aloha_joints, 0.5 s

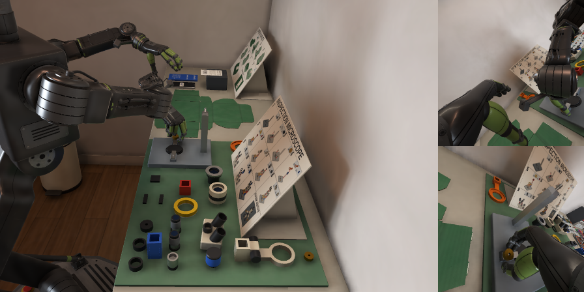R joints 68 -9 -90 50 46 -105 136, 528 -10 55, 0 0 -100, 23 -97 0, 31, tips 15 24 124, 24 70 126, 6 70 125, -10 40 60, -22 40 55. L joints 62 35 -46 66 114 -65 -62, 601 128 256, 13 -49 -86, -23 83 -50, 96, tips 15 12 123, 21 -106 124, 4 -106 125, -13 -107 122, -28 -104 102. Torso joints 436. Base. Camera -244 -915 778, 63 55 -54, 69 -73 6
[1.075, 0.605, -0.802, 1.157, 1.997, -1.137, -1.090, 1.00, 0.015, 0.012, 0.123, 0.021, -0.106, 0.124, 0.004, -0.106, 0.125, -0.013, -0.107, 0.122, -0.028, -0.104, 0.102, 1.186, -0.150, -1.575, 0.867, 0.803, -1.840, 2.377, 0.32, 0.015, 0.024, 0.124, 0.024, 0.070, 0.126, 0.006, 0.070, 0.125, -0.010, 0.040, 0.060, -0.022, 0.040, 0.055, 0.436, 0.000, 0.000, 0.000]

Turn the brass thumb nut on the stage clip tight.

[1.072, 0.604, -0.802, 1.156, 1.997, -1.136, -1.094, 1.00, 0.015, 0.012, 0.123, 0.021, -0.106, 0.124, 0.004, -0.106, 0.125, -0.013, -0.107, 0.122, -0.028, -0.104, 0.102, 1.248, 0.119, -1.740, 1.374, 0.669, -1.541, 1.967, 0.33, 0.015, 0.023, 0.124, 0.024, 0.070, 0.126, 0.007, 0.070, 0.125, -0.010, 0.040, 0.065, -0.021, 0.039, 0.059, 0.438, 0.000, 0.000, 0.000]
